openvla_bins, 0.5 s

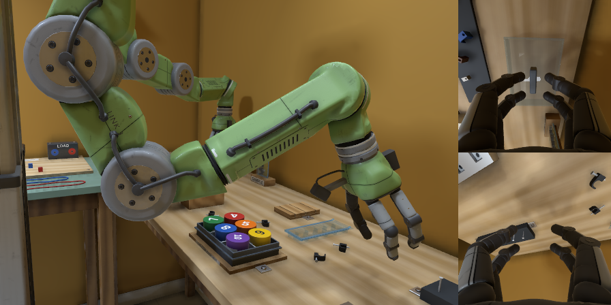R 259 136 569, 40 89 24, -17 -19 97, 55, tips 19 -36 147, 18 35 147, -18 35 146, -18 -35 146. L -23 4 1355, -3 98 19, 87 -6 48, 31, tips 18 23 146, 18 -23 146, -18 -23 146, -18 24 146. Base. Camera 333, 4 -98 -19

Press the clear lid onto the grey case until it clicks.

128 128 128 128 128 128 111 128 128 128 128 128 128 128 128 128 128 128 128 127 145 127 128 128 128 60 128 131 130 128 123 130 128 122 130 128 133 130 128 128 128
